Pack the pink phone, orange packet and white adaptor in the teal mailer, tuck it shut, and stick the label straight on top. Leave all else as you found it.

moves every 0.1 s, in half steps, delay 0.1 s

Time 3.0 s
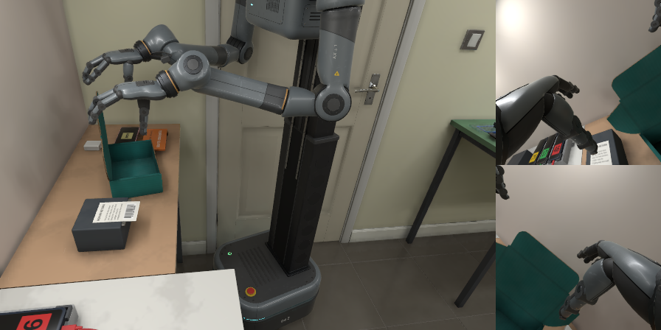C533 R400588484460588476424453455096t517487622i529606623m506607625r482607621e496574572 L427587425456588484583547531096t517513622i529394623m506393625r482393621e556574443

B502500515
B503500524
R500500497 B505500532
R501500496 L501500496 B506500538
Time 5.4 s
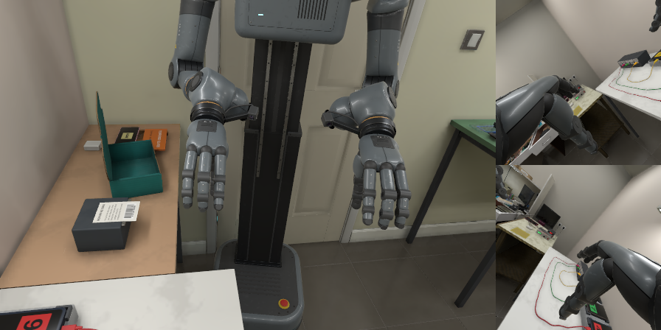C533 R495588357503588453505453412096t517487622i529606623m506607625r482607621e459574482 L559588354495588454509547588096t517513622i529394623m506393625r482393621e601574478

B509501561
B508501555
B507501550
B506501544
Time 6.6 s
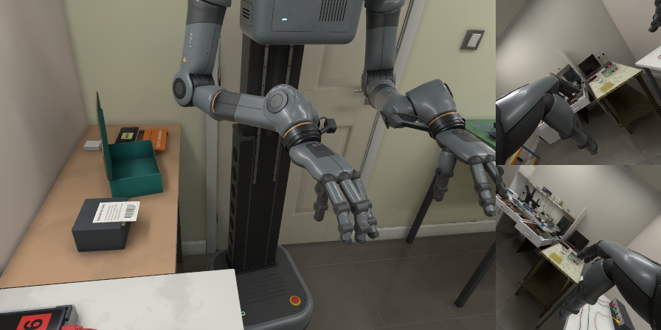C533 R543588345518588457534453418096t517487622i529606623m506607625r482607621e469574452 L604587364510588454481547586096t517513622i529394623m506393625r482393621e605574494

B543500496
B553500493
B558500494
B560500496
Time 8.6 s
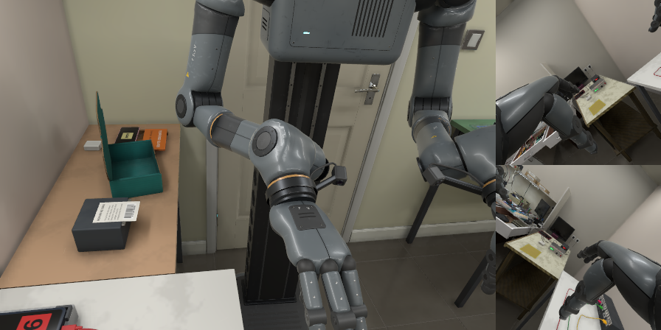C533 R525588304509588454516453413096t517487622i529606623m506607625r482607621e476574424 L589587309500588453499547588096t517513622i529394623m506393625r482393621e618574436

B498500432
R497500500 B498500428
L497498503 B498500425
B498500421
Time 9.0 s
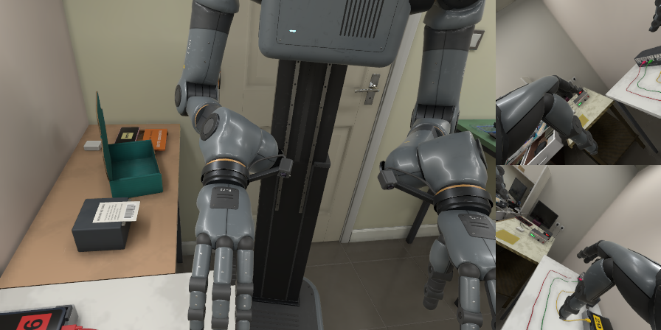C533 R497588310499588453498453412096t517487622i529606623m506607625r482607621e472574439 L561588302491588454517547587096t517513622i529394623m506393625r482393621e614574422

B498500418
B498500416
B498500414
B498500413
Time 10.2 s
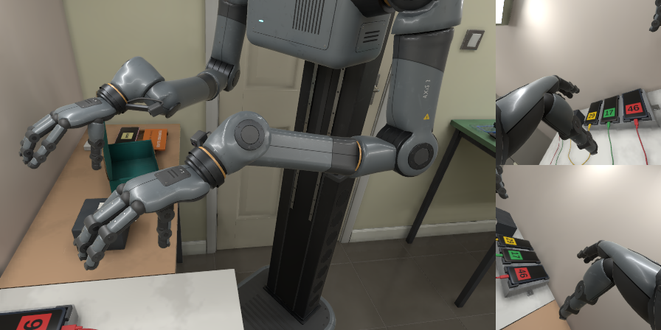C533 R417588382468588466438453437096t517487622i529606623m506607625r482607621e487574492 L459588333462588472571547552096t517513622i529394623m506393625r482393621e579574384

B498499425
B498499429
R501498499 B498499433
L501500499 B498499437
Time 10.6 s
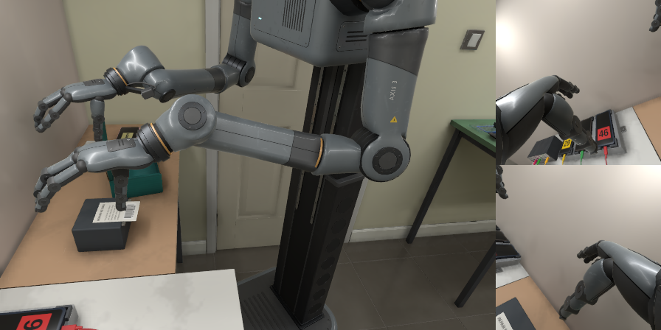C533 R406588413461588474425453452096t517487622i529606623m506607625r482607621e498574505 L435588356457588481581547535096t517513622i529394623m506393625r482393621e564574379

B498499443
R501500499 L501500499 B498499447
B499499453
R501500499 B499499459
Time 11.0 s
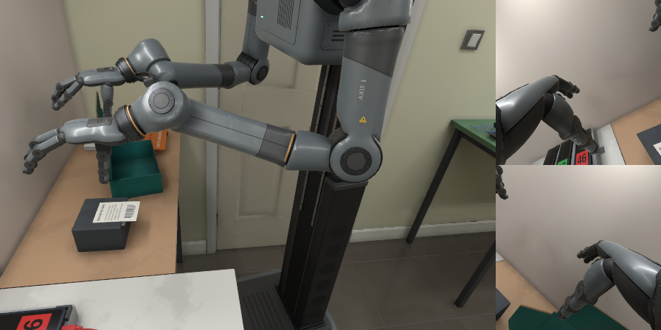C533 R402588438457588482418453466096t517487622i529606623m506607625r482607621e509574513 L421588377454588489586547520096t517513622i529394623m506393625r482393621e551574377

B499499466
R500500497500498500500 B499499472
L501500499 B499499478
L501500499 B499499485
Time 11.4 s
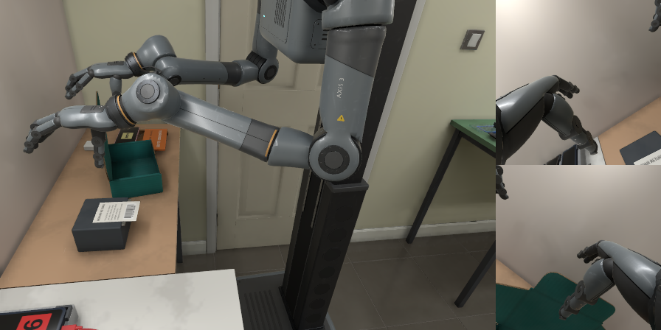C533 R402588454455588486415453475096t517487622i529606623m506607625r482607621e516574517 L414588391453588494588547510096t517513622i529394623m506393625r482393621e544574377

L503500497 B499499491
hold
R500500497 L500500497
hold
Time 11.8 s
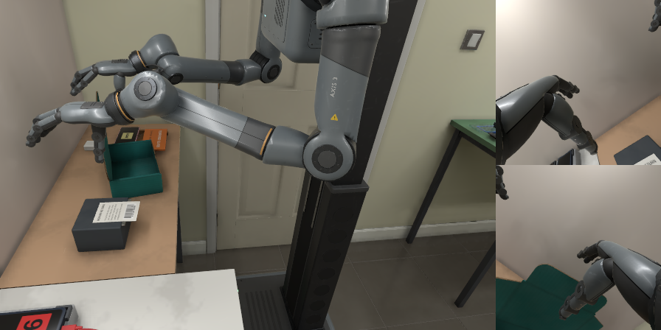C533 R402588459455588487415453477096t517487622i529606623m506607625r482607621e518574518 L413588395453588496588547508096t517513622i529394623m506393625r482393621e542574377

hold
hold
R502496527 L501498504 B500500500
R506492557500502497500 L506494508500502500500
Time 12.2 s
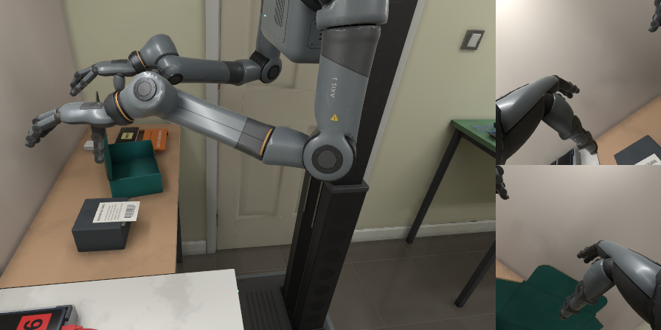C533 R402588458455588488415453477096t517487622i529606623m506607625r482607621e518574518 L413588395453588496588547508096t517513622i529394623m506393625r482393621e542574377

R509488582501502496500 L509492511500504497500
R509486596501502496500 L509492514500504497500
R510490605501502496500 L509490517500504497500
R510494607503502494500 L510492515500504497500
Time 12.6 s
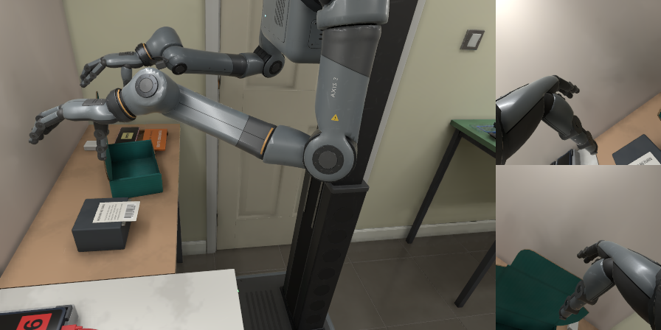C533 R404586474457590489413455478096t517487622i529606623m506607625r482607621e522571529 L414586397454589497589546506096t517513622i529394623m506393625r482393621e542574376

R510500610503504494500 L510490513500506497500
R510506610501504496500 L510492513
R510510607501502496500 L509490514500504497500
R508514606501502496500e523446565 L509490514500504497500
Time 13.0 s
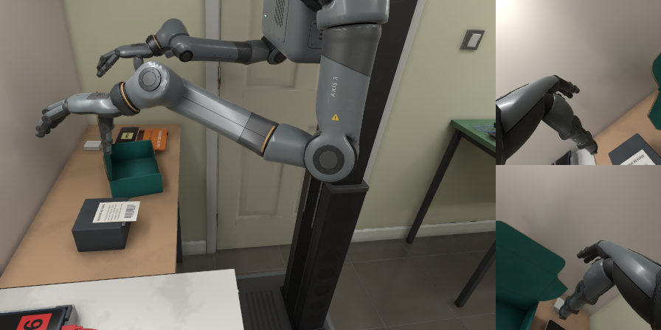C533 R406586497460591490411459479096t517487622i529606623m506607625r482607621e528563543 L416585400455589498589545503096t517513622i529394623m506393625r482393621e543574375

R507516602501504496500 L507492513500506497500
R507516596501504496500 L507494513
R505512575501502496500 L506494508501502499500
R503508551 L506496506501502499500
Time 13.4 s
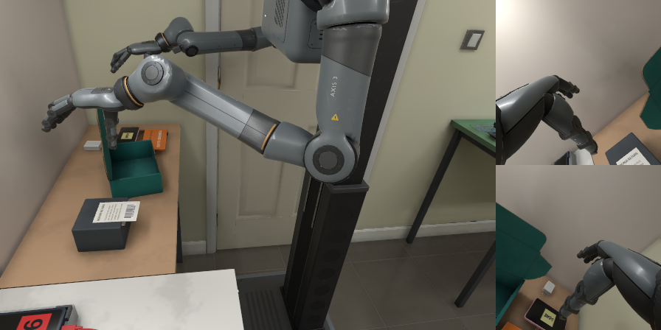C533 R408589519463592492410462481096t517487622i529606623m506607625r482607621e533552555 L418583403457590499590543500096t517513622i529394623m506393625r482393621e542574374

R500502525 L503498503
hold
R500500500
hold
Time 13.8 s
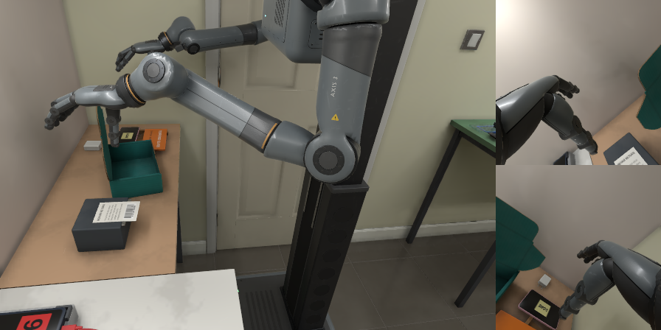C533 R409590526464593492409463481096t517487622i529606623m506607625r482607621e534548559 L419582404458591500591542499096t517513622i529394623m506393625r482393621e542574374

R501502499
R500508500e499510499 L500506500e499508496
R500522500e500524500 L500522500e500522497
R500538500e500538500 L500538500e500536500
R499550499e500546497 L500550500e501542501
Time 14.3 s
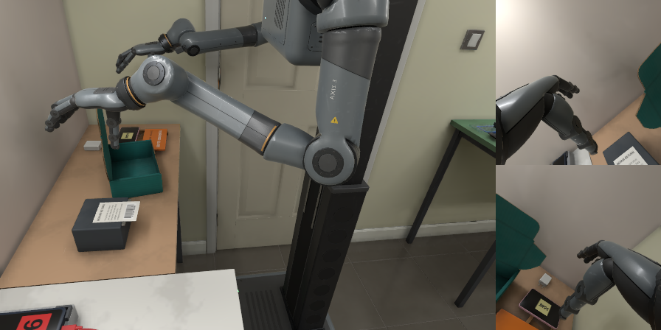C533 R409593526464593492409463481096t517487622i529606623m506607625r482607621e534550559 L419584404458591500591542499096t517513622i529394623m506393625r482393621e542575374

R499552499e500546497 L500552500e503542503
R500548500e500544497 L500548500e501542501
R503540500e500542500 L500542500e500542500
R500538500e500540500 L500540500e499542499
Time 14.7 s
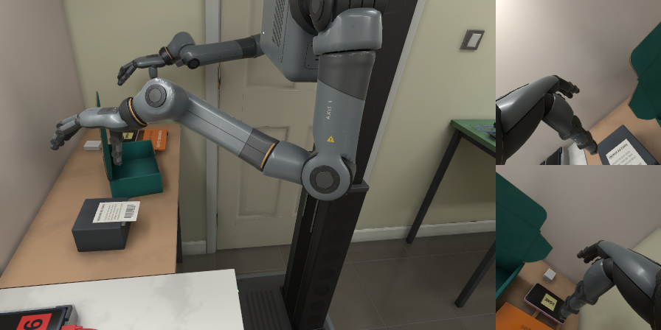C533 R408603526464593492409463481096t517487622i529606623m506607625r482607621e534560558 L418595404458591500591542499096t517513622i529394623m506393625r482393621e543585374

R500538500e499540501 L500538500e500540500
R500540500e500540500 L500540500e500540500
R500538500e501538501 L500536500e500540500
R500528500e500534506 L500528500e497540497
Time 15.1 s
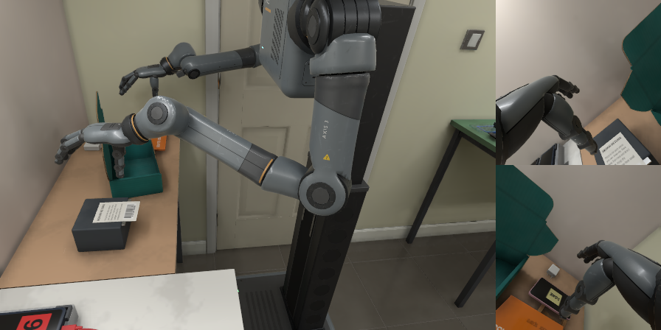C533 R409612526464593492409463481096t517487622i529606623m506607625r482607621e534569558 L418604404458591500591542499096t517513622i529394623m506393625r482393621e543593374

Le497524497
hold
hold
L501502499
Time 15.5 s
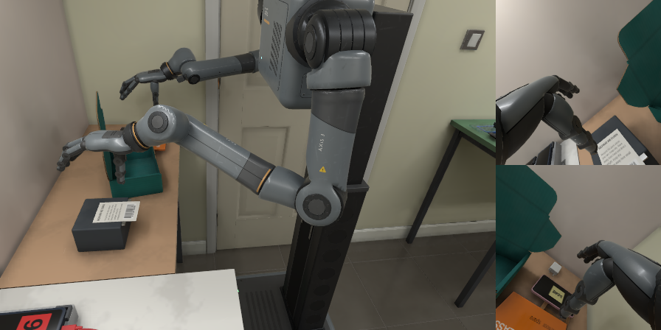C533 R408615526464593492409463481096t517487622i529606623m506607625r482607621e534573559 L418607404458591500591542499096t517513622i529394623m506393625r482393621e542599374

hold
R497504500501500499500t500502501i500498501m500497500r500497500
R486520500503502491500t500504501i500496501m500495500r500495500
R470540502503504483500m500495500
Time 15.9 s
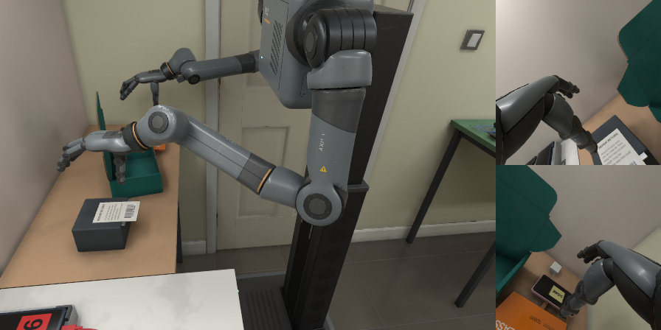C533 R408616526464593492409463481096t517488622i529606624m506606625r482606621e533573559 L419607404458591500591542499096t517513622i529394623m506393625r482393621e542598374

R455558503504504473500t500504501i499494500m500495500r500495500
R446570506505506469500t500506501i499495500m500495500r500495500
R443572506507506467500t500507501i500498500m500499500
R449570503505506469500t500515502i500494502m500497501
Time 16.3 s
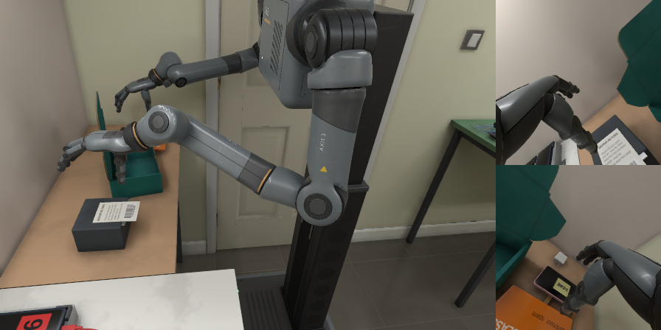C533 R400627527481598496403480483089t517493623i528598625m506600625r483599621e518574559 L419607404458591500591542499096t517513622i529394623m506393625r482393621e542598374

R459554502504504476500t500502500i500498500m500499500
R473536502504504484500t500505501i500494501m500496500
R487518502503502491500t500493499i500502499m500499500
Rt500495499
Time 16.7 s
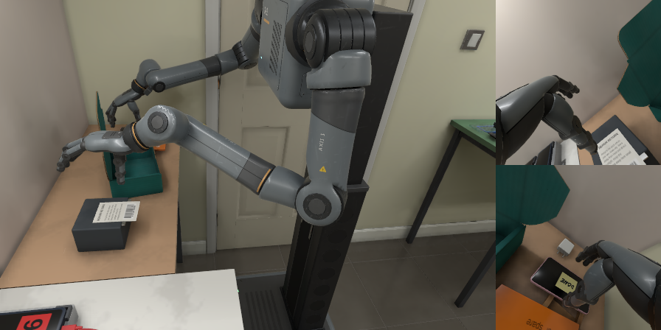C533 R392640528499600500401499486077t517502625i528594625m506597625r483598621e502575555 L418608404458591500591542500096t517513622i529394623m506393625r482393621e542598374

Rm500501500
hold
R500502500i500501500
R499512499
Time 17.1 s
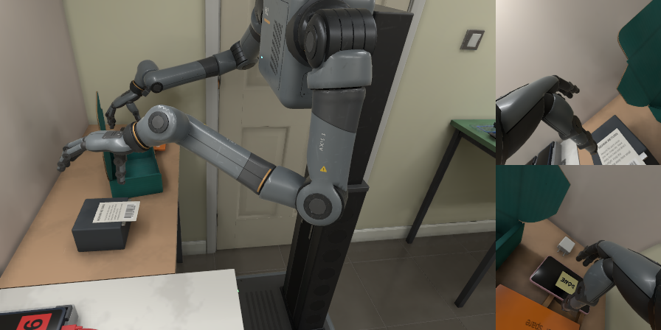C533 R392640528501600500401501487083t517497624i528596625m506597625r483597621e501575555 L419607404458591500591542499096t517513622i529394623m506393625r482393621e542598374

R500522500
R501532501
R503536500
R501536499
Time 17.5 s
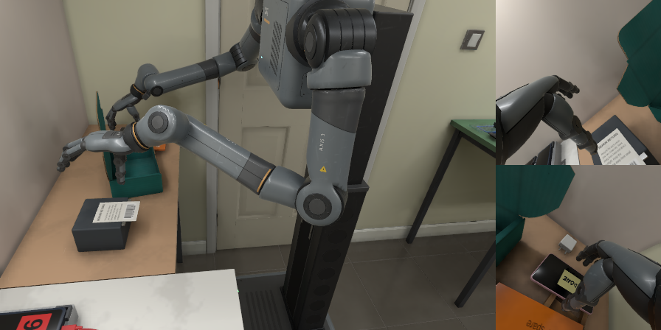C533 R392645528501600500401501487084t517497624i528597625m506597625r483597621e500577553 L418607404458591500591542499096t517513622i529394623m506393625r482393621e542598374

R500532500
R500526500
R500518500
hold
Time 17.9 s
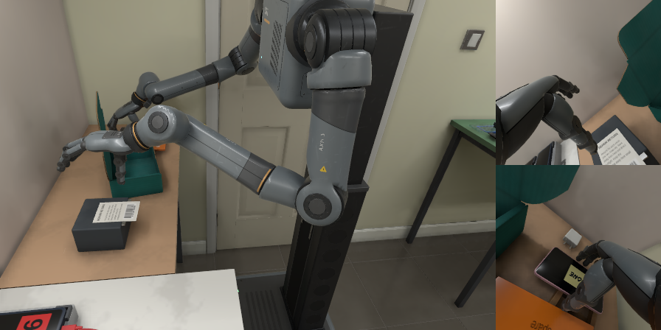C533 R392651528501600500401501486084t517497624i528597625m506597625r483597621e500579551 L418607404458591500591542499096t517513622i529394623m506393625r482393621e542598374

hold
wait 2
Rt500502500i500497500m500498500r500497500
Rt500508500i499492500m500492500r501492500
Rt500506500i500496500m500498500r501494500
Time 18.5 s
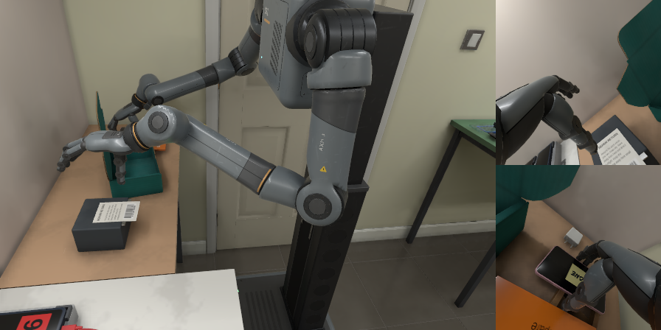C533 R392653528501600500401501486083t517497624i528596625m506597625r483597621e500579550 L418607404458591500591542499096t517513622i529394623m506393625r482393621e542598374

Rt500504501i500499501m500501500
Rt500504501i500500501m500502500
Rt500509500i500495500m500497499
Rt500509500i500494500m500495500
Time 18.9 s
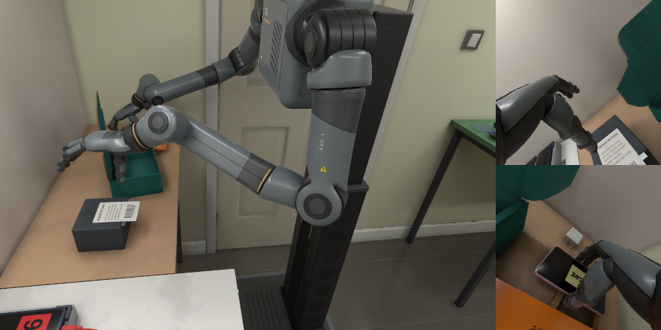C533 R392653528501600500401501486074t517503624i528593626m506594625r483592621e500579550 L419607404458591500591542499096t517513622i529394623m506393625r482393621e542598374

Rt500509500i500494500r500498500
R500500500t500510500i500493500
Rt500512500i499492500m500497500r500497500
Rt500513500m500496500
Rt500515500i499491501r500497500
hold
R500498500t501517499i499490500m500495499r500496500
R500494500
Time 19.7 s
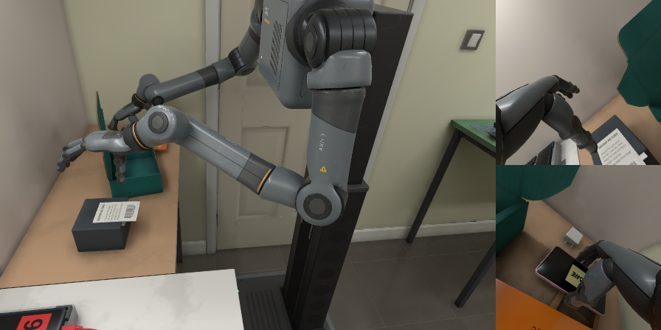C533 R392653528501600500401501486071t517504624i528591625m506592625r483591621e500579550 L418607404458591500591542499096t517513622i529394623m506393625r482393621e542598374

R501482499t501519499i499489500m500495500
R504466496500498500500
R511450486500496500500
R521438473500496500500
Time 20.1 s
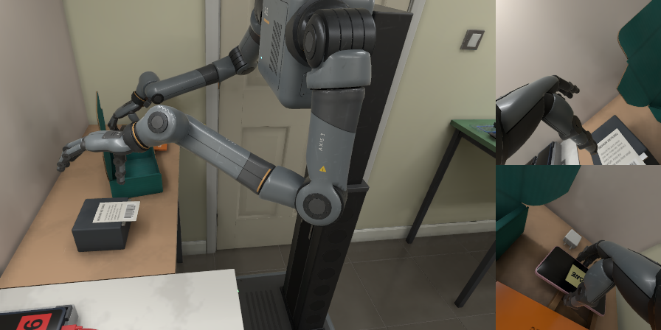C533 R392649528501600500401501486070t517504624i528590625m506591625r483591621e501578551 L418608404458591500591542499096t517513622i529394623m506393625r482393621e542598374

R532436450500494500500
R540442433500492500500t502520499i499489500m500494499r500497500
R546454416500490500500
R549468408500488500500t503520499i499483500m500496500r500497500
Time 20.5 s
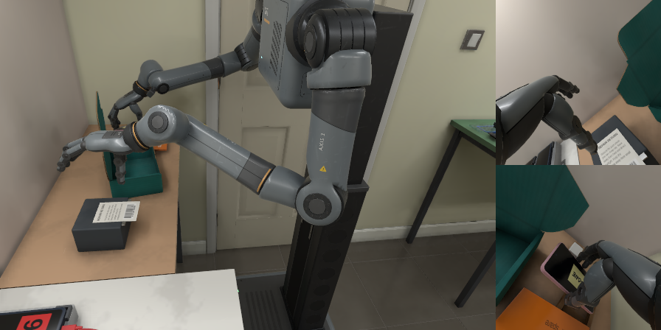C533 R398637518500600500402500482068t516506624i528592625m506589624r484587621e505576555 L418607404458591500591542499096t517513622i529394623m506393625r482393621e542598374

R547482401499488499500
R543492399499488499500m500496500r500497500
R541500395500488500500
R540506396500490500500r500497500
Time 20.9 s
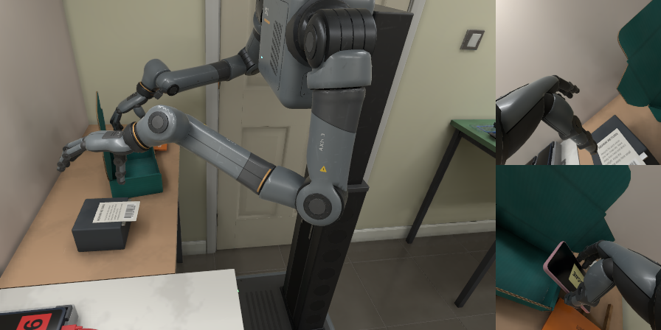C533 R408632498500600500404500473067t516506624i528592625m506588625r484584621e508580552 L418607404458591500591542499096t517513622i529394623m506393625r482393621e542598374

R539510401499490499500
R537512408499490499500
R529510428500492500500t503521499r500501500
R521506450500494500500
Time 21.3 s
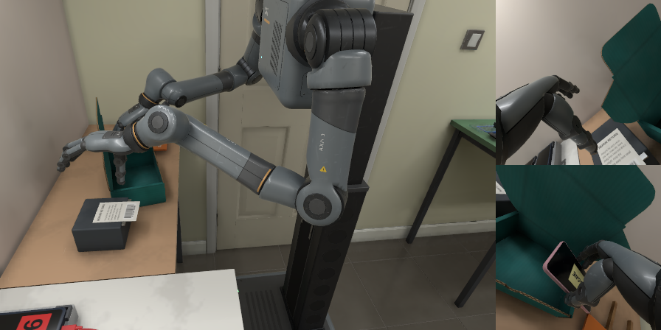C533 R416634476500600500406500466067t516506624i528592625m506588624r484582621e507586544 L418607404458591500591542499096t517513622i529394623m506393625r482393621e542598374

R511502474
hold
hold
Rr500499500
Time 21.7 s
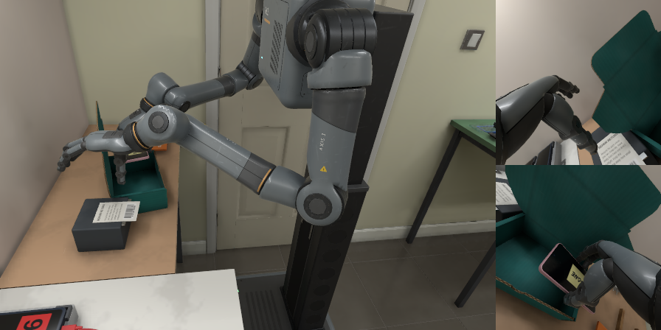C533 R419634470499600500407500464067t517506624i528592625m506588624r484583621e507589541 L419607404458591500591542499096t517513622i529394623m506393625r482393621e542598374

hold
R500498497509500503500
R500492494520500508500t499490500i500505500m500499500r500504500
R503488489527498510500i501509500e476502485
